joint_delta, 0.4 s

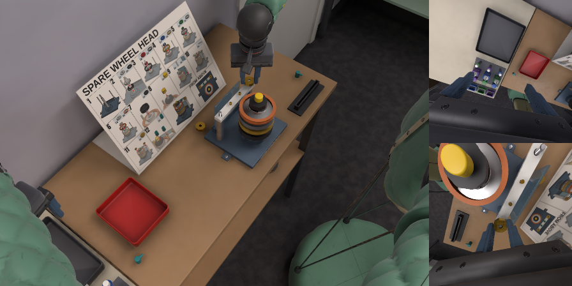R joints 100 37 -114 125 -95 72 -32, 588 -74 1008, 0 -1 -100, 87 49 0, 27. L joints -30 117 20 101 111 -73 19, 709 594 1186, 0 0 -100, 0 -100 0, 110. Torso joints 776. Camera 298 659 1903, 26 -47 -84, -88 -47 -1

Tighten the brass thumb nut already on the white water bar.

R485503515499495511999473 L498500500500500501500500 T501
